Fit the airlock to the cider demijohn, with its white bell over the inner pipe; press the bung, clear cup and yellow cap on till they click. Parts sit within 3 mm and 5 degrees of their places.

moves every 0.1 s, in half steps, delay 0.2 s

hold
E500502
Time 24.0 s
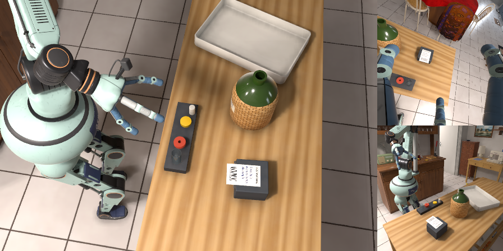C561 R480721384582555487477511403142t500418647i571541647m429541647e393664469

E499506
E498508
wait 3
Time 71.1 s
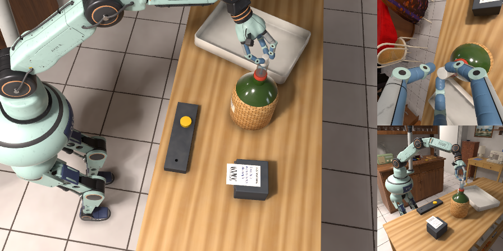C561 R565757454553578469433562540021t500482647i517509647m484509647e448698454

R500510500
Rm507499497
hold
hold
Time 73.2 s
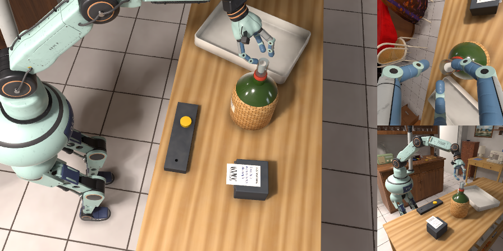C561 R561754455553578468433562541049t500467647i529516647m473516647e444693454

R400522485500510502500
R407534487500510502500
R411546486500508502500
R413556486500510502500
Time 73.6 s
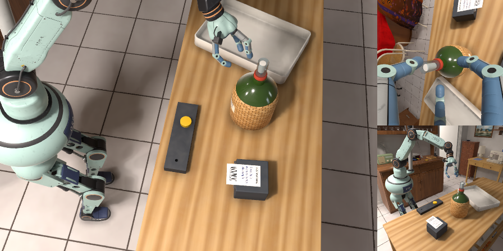C561 R541754452551579465436562545066t500459647i536521647m464520647e429679451

R419562487500510502500
R425570488500510502500
R431576489500510502500
R436582490500508502500
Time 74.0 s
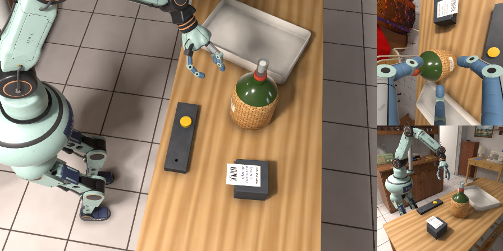C561 R521766449548579462439562550066t500459647i536521647m464520647e420673449

R446586490500508502500
R454592489500510502500
R464598490500510502500
R472602490500508500500
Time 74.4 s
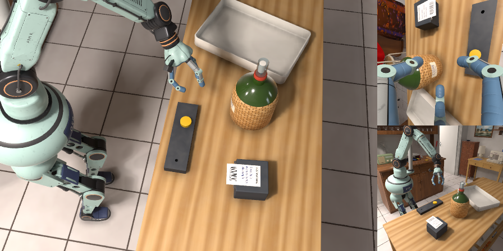C561 R507784447545579459442561554066t500459647i536521647m464520647e421673450

R482602491500508500500
R486602490500510500500
R494592491500510500500
R499578494500508500500
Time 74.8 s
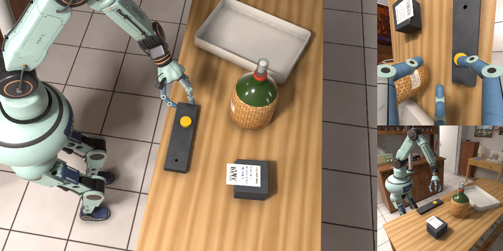C561 R500806444542579456445561557066t500459647i536521647m464520647e432682455

R499558496
R501538496
R502518498
hold
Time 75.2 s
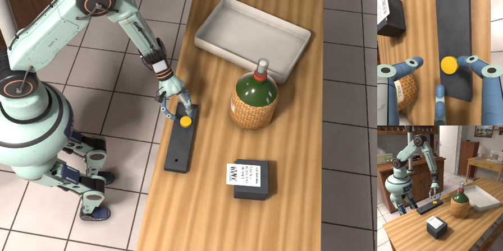C561 R499823443539579453449561560066t500459647i536521647m464520647e443694459

hold
hold
R503510495
R507520491
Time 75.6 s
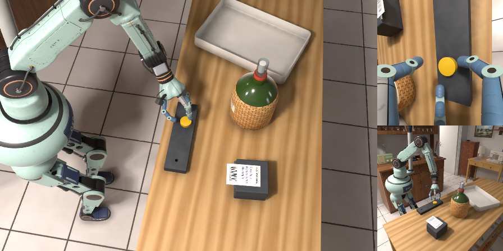C561 R499826442539579453449561560066t500459647i536521647m464520647e444696459

R511522490
R513520490t500505500i496498500m504498500
R509518491500502498500t500504500i495497499m505497499
R507514491t500504500i496498500m504498500
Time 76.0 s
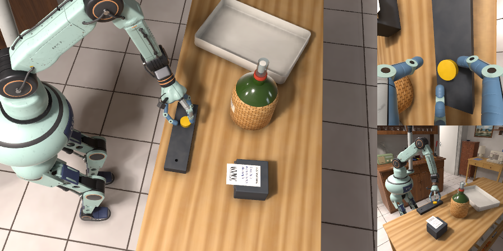C561 R501830441539579453449561560066t500459647i536521647m464520647e446698459

R503508495t500503499i495497499m505498499
Rt500501500i499500500m501500500
Rt500505500i496498500m504498500
Ri496498500
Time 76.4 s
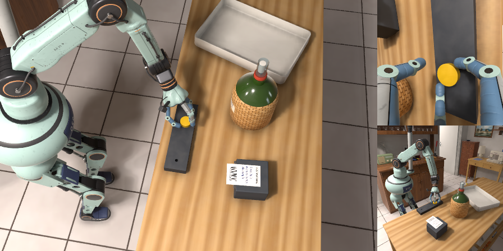C561 R502832439539579453450562561055t500464646i530517646m470518646e449701458

Rt500504500m504498500
Ri497499499
Rt500503499i495497498m505497498
hold
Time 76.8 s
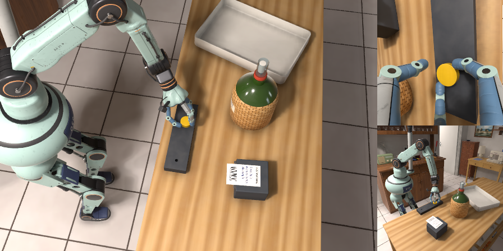C561 R502832439539579453450562561048t500469646i528516647m472516647e449701458

Rt500504499i494497499m506497498
Rt500502500m506498499
hold
hold
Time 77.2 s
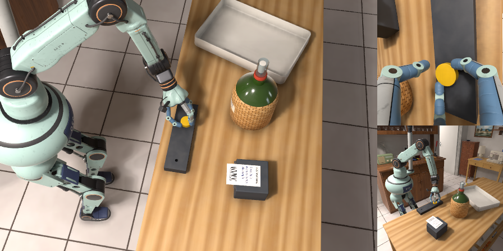C561 R502832439539579453450562561043t500472645i527514646m473514646e449701458

Rt500498501i499502500m502501500
Rm502501501
Rt500498501m502502501
Ri498502500m503501500
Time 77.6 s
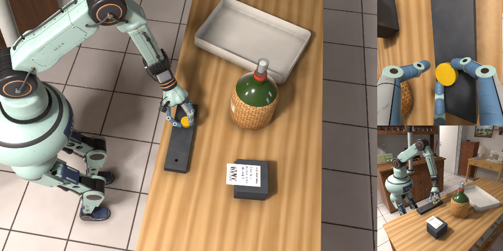C561 R502832439539579453450562561044t500472646i527514647m472514646e449701458

Ri497501500
Rm504500499
R500496500
R500484500i496499500m504499499
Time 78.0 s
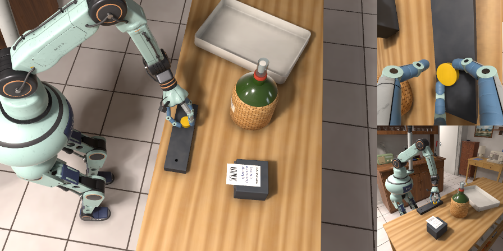C561 R502832439539579453450562561046t500470647i528516647m472516647e449701458

R500470500
R500456500i495499499m504499499
R500452500
R500470500
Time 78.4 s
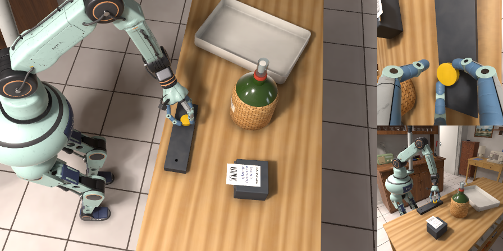C561 R502827439539579453450562561046t500470647i528516648m473516647e447698458

Ri495498498m505498498
hold
Rm506498498
hold
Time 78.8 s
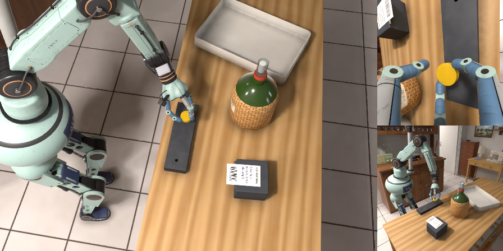C561 R502822439539579453450562561045t500470647i527515647m473515647e443693456

R500492500500498500500i494499499
R500476500500494502500
R500456500502492502500
R504434499502492500500i494499498m506499498
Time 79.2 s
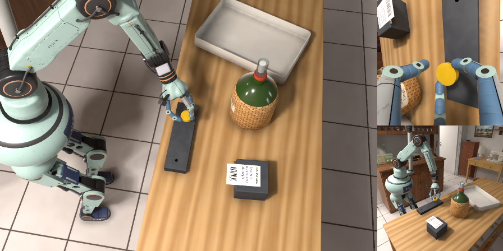C561 R502821439540579453449561560045t500470647i527515647m473515647e443693456

R508416501500492500500m507499499
R513406504500490502500
R521398507500490502500i493500498m507500499
R530398509500492500500
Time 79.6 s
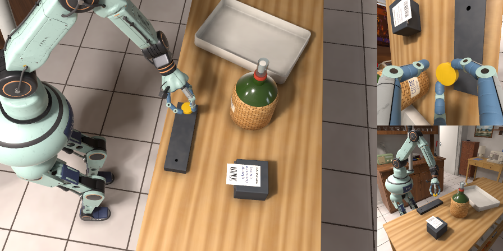C561 R504805440542580457445561557045t500470647i527515647m473515647e434684453

R538404512500492500500
R547406517500492500500m507499498
R556410519500492500500m508499498
R560420523498490500500
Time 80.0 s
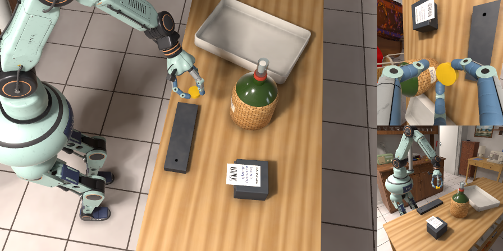C561 R511783442545580460441560553045t500470647i527515647m473515647e423674449

R569424525498490500500
R575428527500490500500m508499497
R579436528500490500500i492499498
R582444530500490498500
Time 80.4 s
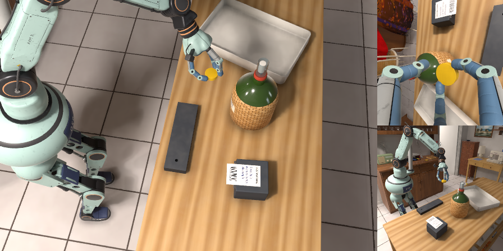C561 R526765448548580463437560549045t500470647i527515647m473515647e422674448

R589454534500490498500
R595466536500492498500m508499498
R590480532500492498500
R582492530500490498500i491499498
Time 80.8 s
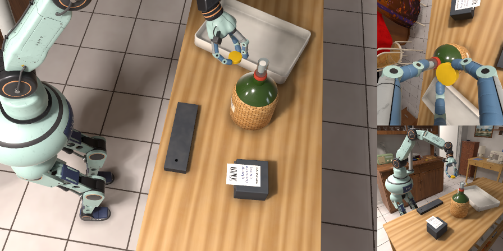C561 R545754455550580467433560544045t500470647i527515647m474515646e431680451

R562502522500492498500
R541510514
R521512507
R509508503m509499498
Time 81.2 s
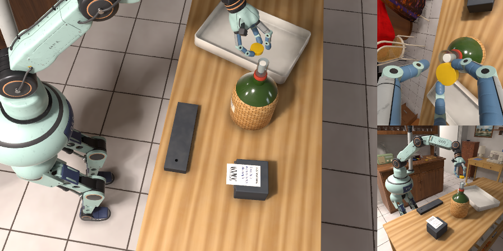C561 R561753461551580469431560540045t500470647i527515647m474515646e444694456

Ri491499498
hold
Rm509498498
R503502493500500498500i490499498
R509504482
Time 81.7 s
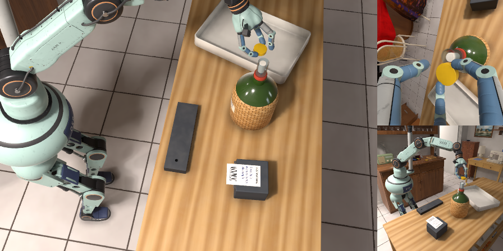C561 R563754461552580469431560540045t500470647i527515647m473515646e447698457

R512508474
R514512471500500498500
R512514476m510498498
R508516485
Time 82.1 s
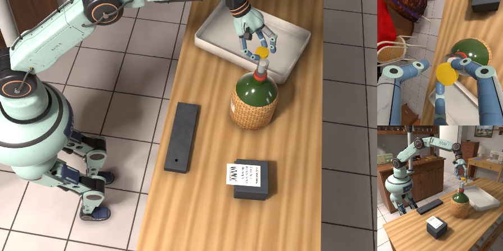C561 R564755458553579469432561540045t500470647i526515647m473515647e447698455

R503516493i490500498
R502514498
R500512500m510498497
R500512500i490500497
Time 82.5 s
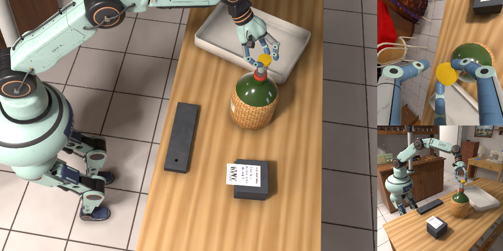C561 R566758454553579469432562540045t500470647i526515647m473515647e449699454

R500512500m511498497
R502510500i491502498
hold
Ri492504499
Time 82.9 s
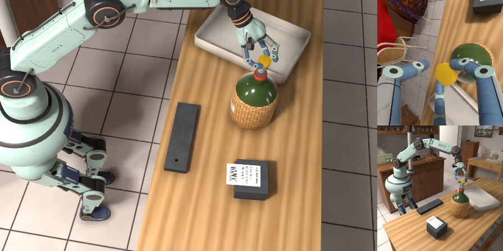C561 R566760454553579469432562540043t500470647i525512646m473515647e449699454

Rm512499496
Ri491504498
hold
Ri490501498
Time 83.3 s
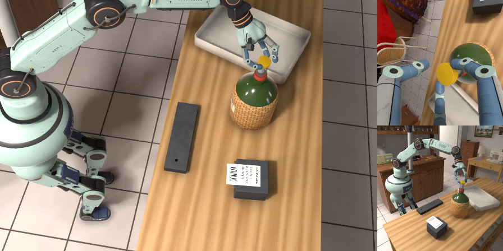C561 R566761454553579469432562540044t500470647i527514647m474514647e449700454

hold
Ri489498498
R500492500i489497497
R500480500i488496497m509500498
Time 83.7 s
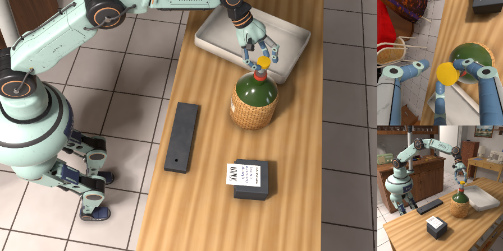C561 R566761454553579469432562540045t500470647i528519647m475514646e449700454

R500472500
R500470500i488495496
R498480500i488495496m509500498
R500492500i488495496
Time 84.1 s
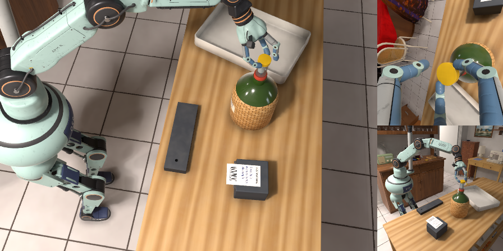C561 R566757454553579469432562540045t500470647i527518647m475515646e448699454

hold
R500500500i488496496
hold
hold
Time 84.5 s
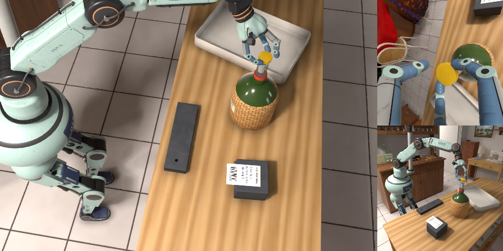C561 R566755454553579469432562540044t500470647i526515647m474515647e448699453

hold
R498510498501500492500
R496520499504500485500i488498497
R494518499504498489500m510499497
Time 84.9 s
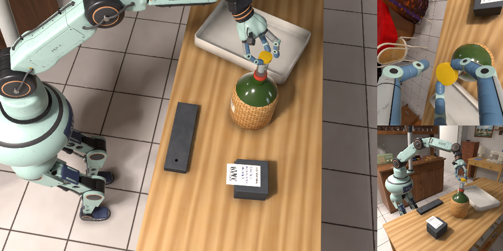C561 R566755454553579469432562540044t500470647i526514646m474515647e448699454

R496512501i488499497
R500508500500500498500
Ri489499497
Rm511499496
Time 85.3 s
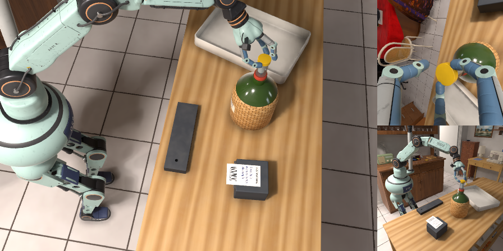C561 R565758454559575471437566541044t500470647i526514646m473515647e445694452

Ri489500497
hold
Rm512498497
Ri490500498
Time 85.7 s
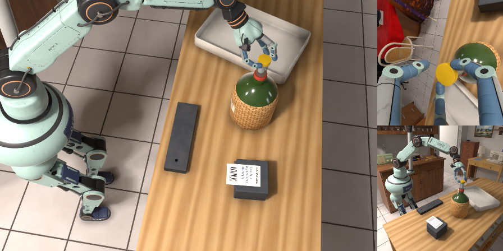C561 R565758454560575471437566541044t500470647i525514646m473516646e445694453

hold
R498504498
R500508498m512498497
R500510500i489499497
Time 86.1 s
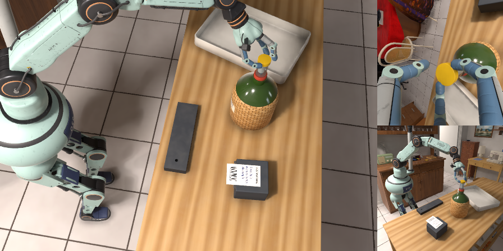C561 R565758454560575471437566541044t500470647i526515647m473515646e445694453

R500512500
R500510500
R500506500
Rm512498497
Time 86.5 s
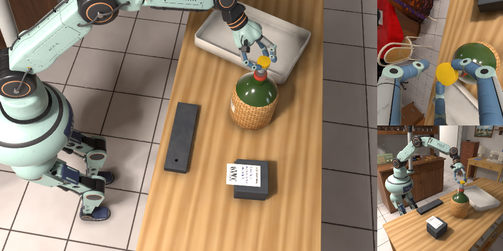C561 R565761454560575471437566541044t500470647i526515647m474515646e445694453

hold
Ri489499496
hold
Rm513498497
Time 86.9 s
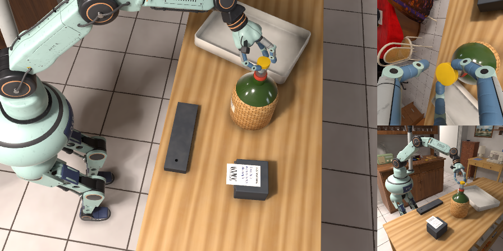C561 R565761454560575471437566541044t500470647i526515647m474515647e445695453

hold
Rt500495500i494501497m509501497
Rt500492500i497503498m505503497
Ri498504498m504504497
